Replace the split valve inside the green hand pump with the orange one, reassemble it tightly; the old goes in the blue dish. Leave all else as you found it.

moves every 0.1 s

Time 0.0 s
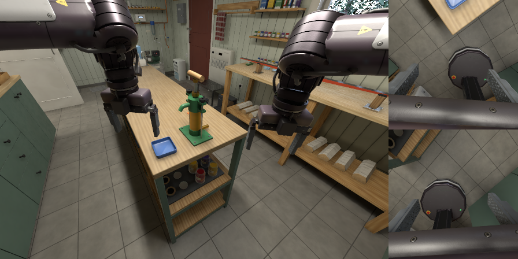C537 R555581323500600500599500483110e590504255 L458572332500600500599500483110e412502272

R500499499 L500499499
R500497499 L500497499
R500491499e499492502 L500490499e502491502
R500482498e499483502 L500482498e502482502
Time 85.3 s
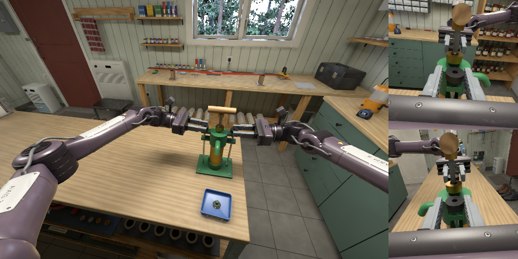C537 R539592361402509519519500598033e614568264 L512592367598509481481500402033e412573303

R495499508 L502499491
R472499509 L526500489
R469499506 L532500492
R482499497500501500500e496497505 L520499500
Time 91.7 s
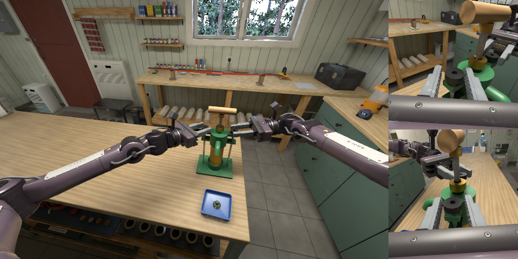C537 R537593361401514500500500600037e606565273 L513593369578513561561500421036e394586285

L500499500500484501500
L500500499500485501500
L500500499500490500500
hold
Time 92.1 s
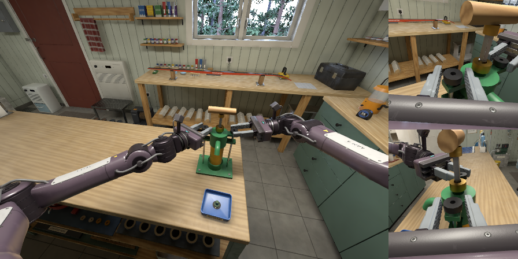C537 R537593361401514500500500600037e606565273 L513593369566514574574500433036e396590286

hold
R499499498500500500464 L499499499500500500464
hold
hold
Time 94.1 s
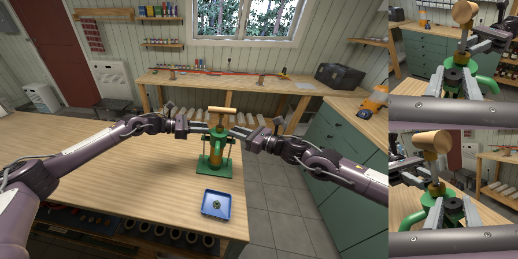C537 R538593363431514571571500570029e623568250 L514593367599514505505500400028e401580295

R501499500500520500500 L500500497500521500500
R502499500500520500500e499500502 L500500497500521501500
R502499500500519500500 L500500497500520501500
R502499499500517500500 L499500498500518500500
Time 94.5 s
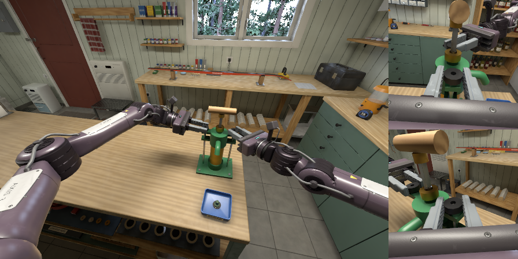C537 R539593364455514588589500546028e624568249 L514593366596514476475499403029e414571305

R501499499500510500500 L500499498500511500500
R500499499500503500500 L500499499
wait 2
R500499499500501500519 L500499499501500500517
hold
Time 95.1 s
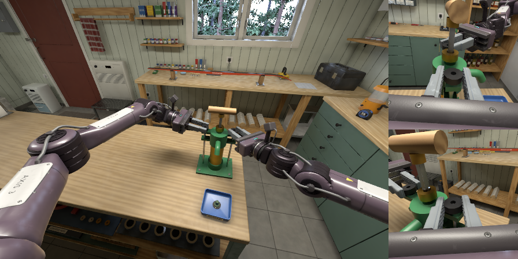C537 R539593364459514590591500541027e623569250 L513593366594514470469499405028e420567307

hold
hold
hold
hold
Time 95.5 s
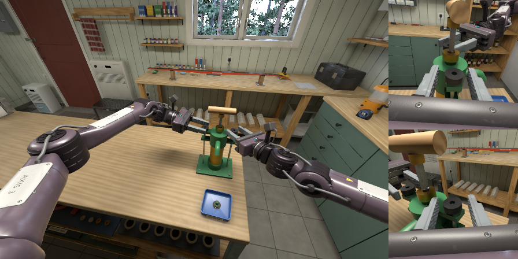C537 R539593363460514590591500541046e623569249 L513593366594514470469500405045e420567307

R504498490499499500500 L493498500500499501500
R511495475498498499500 L480497504500495501500
R520491464498496499500 L472495500501492502500
R526488462498495499500 L469492491501490502500
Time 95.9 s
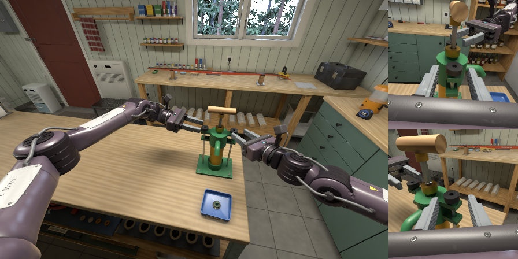C537 R545591352456517588590500544046e629565233 L505592367596516478478500402045e407569301

R528487465497496498500 L470490481500489502500
R526489472497496498500 L471490473500488503500
R519492482498497499500 L474490472501489502500e456505462
R508497492 L479491475500492502500
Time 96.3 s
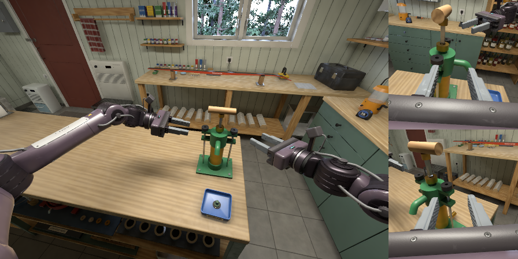C537 R555587343453521586588500548046e631562221 L494588358598520494494500400045e391572289

L487494483500495501500
L494498493
L499500498500500500500
hold
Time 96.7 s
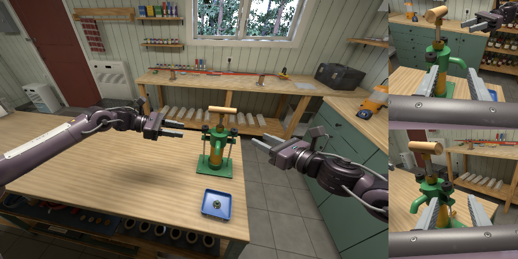C537 R555587343453521586588500548046e631562221 L490587354598521498498500400045e386571282

hold
hold
R500499498
R501499498
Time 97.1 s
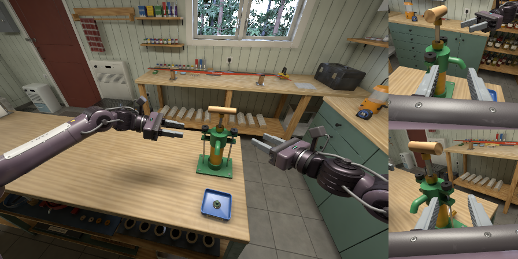C537 R555586343453521586588500548046e631562220 L490586354598521498498500400045e386571282

L500499499
hold
hold
hold
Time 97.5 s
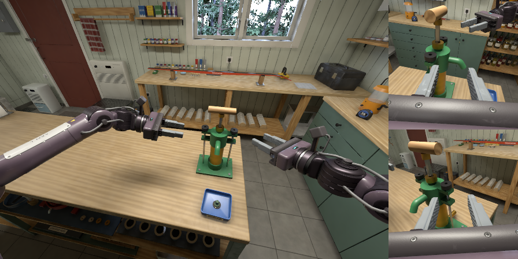C537 R556586342453521586588500548046e631562220 L490586354598521498498500400045e386571282

hold
hold
hold
hold
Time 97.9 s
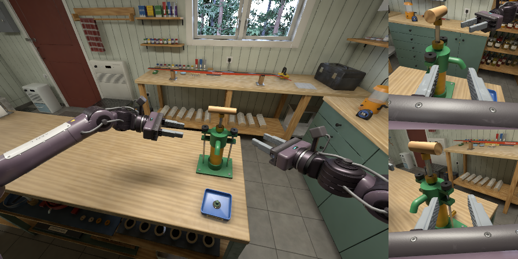C537 R556586342453521586588500548046e631562220 L490586354598521498498500400045e386571282

done
